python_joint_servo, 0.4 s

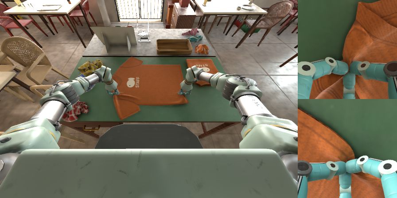R joints 67 30 -97 54 -117 74 6, 582 -287 813, 0 0 -100, -100 0 0, 0, tips 0 -9 136, 8 1 136, -8 1 135. L joints 60 30 -80 54 -132 83 1, 583 287 813, 0 0 -100, 100 0 0, 2, tips 0 11 138, 8 -3 136, -7 -1 136. Torso joints 492. Base. Head 0 58. Camera 97 0 1512, 53 0 -85, 0 -100 0
right.servo_j([1.162, 0.522, -1.692, 0.943, -2.043, 1.292, 0.111])
right.gripper.move(0.000)
right.move_thumb(0.000, -0.009, 0.136)
right.move_index(0.008, 0.001, 0.136)
right.move_middle(-0.008, 0.001, 0.135)
left.servo_j([1.045, 0.515, -1.394, 0.936, -2.309, 1.452, 0.013])
left.gripper.move(0.002)
left.move_thumb(0.000, 0.011, 0.138)
left.move_index(0.008, -0.003, 0.136)
left.move_middle(-0.007, -0.001, 0.136)
torso.move(0.492)
base.move(0.000, 0.000, 0.000)
head.move(-0.001, 1.012)

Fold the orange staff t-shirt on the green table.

right.servo_j([1.160, 0.512, -1.692, 0.940, -2.045, 1.292, 0.118])
right.gripper.move(0.027)
right.move_thumb(0.000, -0.024, 0.146)
right.move_index(0.021, 0.012, 0.146)
right.move_middle(-0.021, 0.012, 0.146)
left.servo_j([1.028, 0.504, -1.351, 0.934, -2.352, 1.476, 0.004])
left.gripper.move(0.045)
left.move_thumb(0.000, 0.045, 0.148)
left.move_index(0.019, -0.011, 0.145)
left.move_middle(-0.018, -0.011, 0.145)
torso.move(0.493)
head.move(-0.003, 1.010)
